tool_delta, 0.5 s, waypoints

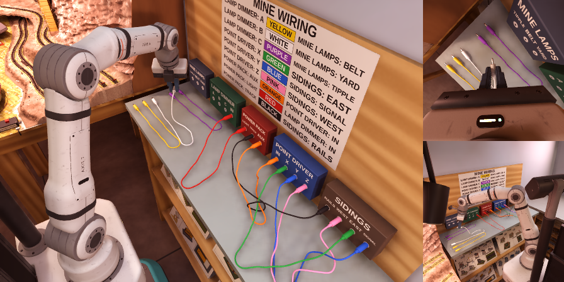R -144 626 928, 1 97 25, 100 0 -7, 11. Camera 727, -1 69 72, 100 2 0

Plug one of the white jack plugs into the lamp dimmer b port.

R436564483482499565489
